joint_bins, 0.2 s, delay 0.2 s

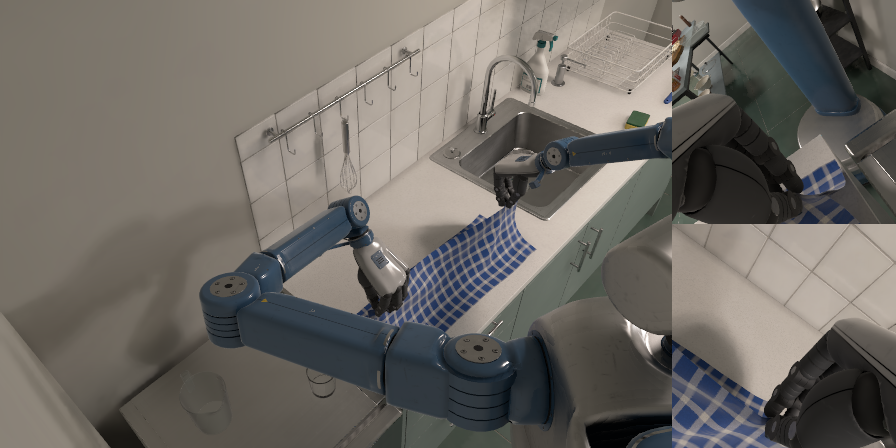R joints 101 10 -142 65 -39 15 163, 920 -14 176, 1 1 -100, 74 68 1, 0, tips 21 56 177, 31 74 179, 6 71 178, -17 70 173, -39 73 155. L joints 70 67 -87 102 115 -85 -107, 536 390 178, 0 1 -100, 72 69 1, 0, tips 20 -56 177, 31 -74 179, 5 -71 178, -18 -70 172, -39 -73 155. Torso joints 624. Camera -367 419 1425, 70 5 -72, 1 -100 -6

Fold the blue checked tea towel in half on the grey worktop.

145 137 120 152 127 122 132 1 128 128 128 128 128 128 128 128 128 128 128 128 128 128 128 138 132 123 149 132 133 144 0 128 128 128 128 128 128 128 128 128 128 128 128 128 128 128 127
